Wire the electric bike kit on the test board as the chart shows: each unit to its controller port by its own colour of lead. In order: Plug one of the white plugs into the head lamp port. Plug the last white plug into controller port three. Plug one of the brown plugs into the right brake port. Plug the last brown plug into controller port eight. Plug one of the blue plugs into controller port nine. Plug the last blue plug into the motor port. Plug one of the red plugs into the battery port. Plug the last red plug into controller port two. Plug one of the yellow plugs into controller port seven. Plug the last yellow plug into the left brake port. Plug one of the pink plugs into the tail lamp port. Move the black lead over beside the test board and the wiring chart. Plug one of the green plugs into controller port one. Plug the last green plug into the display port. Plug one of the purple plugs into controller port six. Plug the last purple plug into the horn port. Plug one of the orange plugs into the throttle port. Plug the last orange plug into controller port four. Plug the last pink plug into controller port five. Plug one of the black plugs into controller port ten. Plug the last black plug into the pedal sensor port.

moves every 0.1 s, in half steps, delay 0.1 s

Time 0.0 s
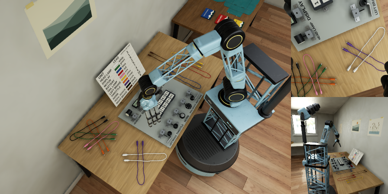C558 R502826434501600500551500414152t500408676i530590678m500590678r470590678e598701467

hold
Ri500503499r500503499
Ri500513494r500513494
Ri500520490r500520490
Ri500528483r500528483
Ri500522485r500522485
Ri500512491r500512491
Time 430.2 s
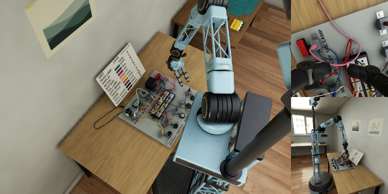C558 R555859533505600506560502420023t500476658i530625657m500522660r470625657e578682498

R535520602515468454500e393552507
R541526607523464456500
R542534605529464461500
R538550596532466469500e372588490
R531570584531468476500e396606488
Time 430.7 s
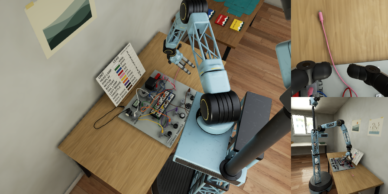C558 R566865560537590524577485438023t500476658i530625657m500522660r470625657e556696500

R526588568529474484500e426622491
R521598554525480491500
R518596543522482493500e473628491
R515584535518484496500e493612492
R511562526515488497500e507586495
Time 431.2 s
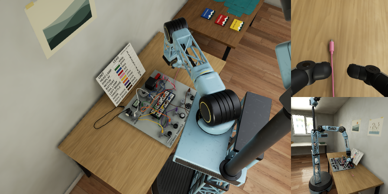C558 R574887578541576551587485453023t500476658i530625657m500522660r470625657e540727498

R508540515510492498500
R503518506
hold
R500500500502500501500
hold
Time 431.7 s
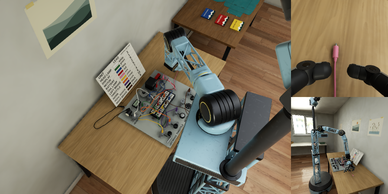C558 R575896582539571558589486457023t500476658i530625657m500522660r470625657e541740498

hold
R498500499
R500500500
R504510509
R510520523
R515532532
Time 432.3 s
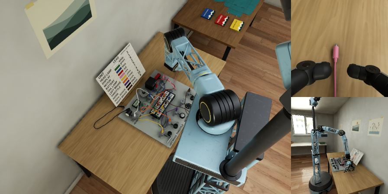C558 R576897583539571559589487457023t500476658i530625657m500522660r470625657e542741497

R516540538500498500500
R511540526
R506532514e521542495
R502524505
R500520500
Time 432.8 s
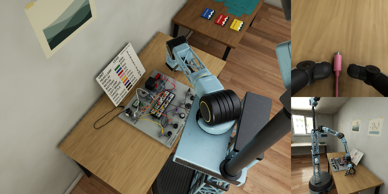C558 R579906590538571559590487458023t500476658i530625657m500522660r470625657e547754496

R498512499
hold
hold
Rt500502500m500497500
Rt500504500m500495500
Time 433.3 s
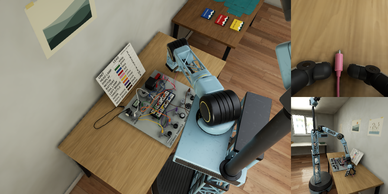C558 R579909590538571559590487458022t500476658i530625657m500522660r470625657e548757495

Rm500495500
Rt500504500m500495500
Rt500503500m500495500
Rt500503500m500495500
Rt500503500m500495500
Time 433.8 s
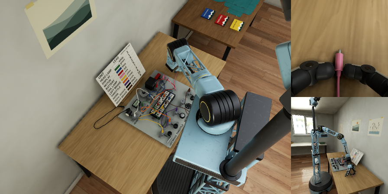C558 R579909590538571559590487458010t500481658i530625657m500514660r470625657e548757495

Rt500504500m500495500
Rt500504500m500495500
Rt500501499m500497498r500499501
R500496500t500502498i500498502m500494496r500496503
R500480500t500504497i500496503m500491495r500494506
